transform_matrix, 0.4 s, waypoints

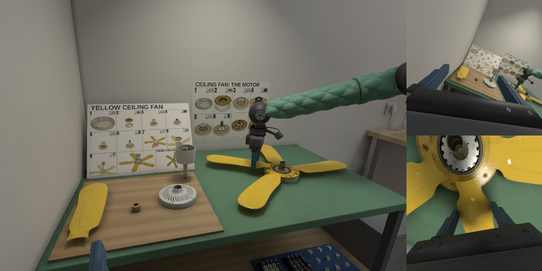R 715 -491 44, 0 0 -100, -40 92 0, 72. L 508 285 213, 91 -41 8, -42 -89 20, 110. Base. Camera 277 292 416, 66 -69 -29, -72 -69 3
right matrix: -0.918 -0.396 0.000 0.715 -0.396 0.918 -0.001 -0.491 0.001 -0.001 -1.000 0.044; gripper: 0.072
left matrix: 0.012 -0.418 0.908 0.508 0.210 -0.887 -0.411 0.285 0.978 0.196 0.078 0.213; gripper: 0.110
base: 0.000 0.000 0.000

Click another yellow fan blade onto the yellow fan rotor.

right matrix: -0.919 -0.395 0.003 0.715 -0.395 0.918 -0.003 -0.491 -0.001 -0.004 -1.000 0.037; gripper: 0.057
left matrix: 0.012 -0.418 0.908 0.508 0.209 -0.887 -0.411 0.285 0.978 0.195 0.077 0.213
